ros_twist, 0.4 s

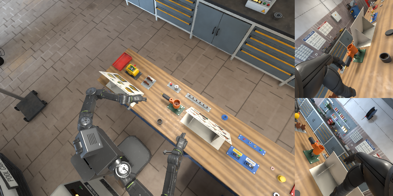R 494 -340 361, 34 0 -94, 87 37 32, 81, tips 13 -11 103, 20 89 104, 5 90 105, -9 34 56, -18 32 51. L 509 127 259, 18 -2 -98, -85 49 -17, 64, tips 13 -1 104, 20 -78 105, 6 -77 105, -8 -34 55, -17 -33 50. Base. Camera 335 -343 1548, 17 33 -93, 72 -69 -12

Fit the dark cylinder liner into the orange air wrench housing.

right_twist: {linear: {x: 0.000, y: -0.001, z: 0.000}, angular: {x: 0.00, y: 0.00, z: 0.00}}
right_gripper: {position: 0.081}
right_thumb: {thumb_x: 0.000, thumb_y: 0.000, thumb_z: 0.000}
right_index: {index_x: 0.000, index_y: 0.000, index_z: 0.000}
right_middle: {middle_x: 0.000, middle_y: 0.000, middle_z: 0.000}
right_ring: {ring_x: 0.000, ring_y: 0.000, ring_z: 0.000}
right_little: {little_x: 0.000, little_y: 0.000, little_z: 0.000}
left_twist: {linear: {x: 0.012, y: -0.177, z: -0.141}, angular: {x: 0.02, y: 0.15, z: -0.13}}
left_gripper: {position: 0.064}
left_thumb: {thumb_x: 0.000, thumb_y: 0.000, thumb_z: 0.000}
left_index: {index_x: 0.000, index_y: 0.000, index_z: 0.000}
left_middle: {middle_x: 0.000, middle_y: 0.000, middle_z: 0.000}
left_ring: {ring_x: 0.000, ring_y: 0.000, ring_z: 0.000}
left_little: {little_x: 0.000, little_y: 0.000, little_z: 0.000}
cmd_vel: {linear: {x: 0.000, y: 0.000}, angular: {z: 0.000}}
